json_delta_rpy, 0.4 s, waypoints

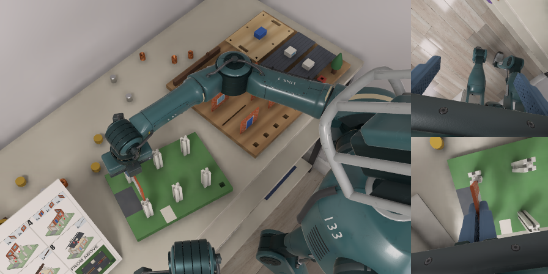R 578 -104 144, 11 -13 -99, -76 -65 0, 3. L 349 187 261, 0 0 -100, 0 -100 0, 110. Base. Camera 295 368 1114, 10 -53 -84, -98 -18 0

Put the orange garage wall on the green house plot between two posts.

{"right": {"position": {"x": -0.3, "y": 0.0, "z": -17.1}, "grip": 0.00}, "left": {"position": {"x": 0.1, "y": 0.0, "z": 0.0}}, "base": {"forward": -0.1, "left": 0.1, "turn_left": 0.0}}
